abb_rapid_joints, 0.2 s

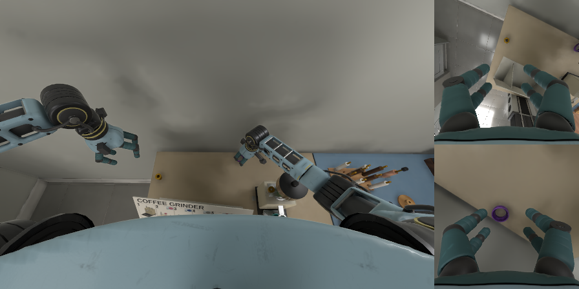R joints 22 21 -49 76 -148 73 87, 440 -139 850, 5 6 -100, -64 77 1, 61, tips 19 -39 131, 19 38 131, -19 38 131, -19 -38 131. L joints 107 86 -118 136 -98 81 -20, 333 297 1125, 0 0 -100, 34 -94 0, 53, tips 18 35 131, 19 -35 131, -19 -34 131, -19 35 131. Torso joints 910. Base. Head 0 62. Camera 118 1 1591, 47 0 -88, 0 -100 0
T_ROB_R: MoveAbsJ [22.3,21.5,-49.2,75.5,-147.7,72.7,87.2], vmax, fine, tool0;
T_ROB_R: g_MoveTo 60.9;
T_ROB_R: Set_thumb [18.5,-38.6,130.9];
T_ROB_R: Set_index [18.6,38.4,131.5];
T_ROB_R: Set_middle [-18.6,38.3,131.2];
T_ROB_R: Set_ring [-18.6,-38.2,130.8];
T_ROB_L: MoveAbsJ [106.6,85.9,-118.4,135.7,-97.8,80.9,-20.2], vmax, fine, tool0;
T_ROB_L: g_MoveTo 53.5;
T_ROB_L: Set_thumb [18.5,34.7,130.6];
T_ROB_L: Set_index [18.6,-34.9,130.7];
T_ROB_L: Set_middle [-18.6,-34.5,131.0];
T_ROB_L: Set_ring [-18.6,34.8,130.6];
Set_torso [909.6];
Set_base [0.0,0.0,0.0];
Set_head [-0.1,61.9];

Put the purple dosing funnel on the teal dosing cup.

T_ROB_R: MoveAbsJ [25.1,15.6,-50.5,60.8,-149.2,64.1,93.4], vmax, fine, tool0;
T_ROB_R: g_MoveTo 61.2;
T_ROB_R: Set_thumb [18.5,-38.5,131.4];
T_ROB_R: Set_index [18.6,38.8,131.5];
T_ROB_R: Set_middle [-18.6,38.6,131.2];
T_ROB_R: Set_ring [-18.6,-38.5,130.8];
T_ROB_L: g_MoveTo 54.5;
T_ROB_L: Set_thumb [18.5,34.9,130.6];
T_ROB_L: Set_index [18.6,-35.2,130.7];
T_ROB_L: Set_middle [-18.6,-34.7,131.0];
T_ROB_L: Set_ring [-18.6,35.1,130.7];
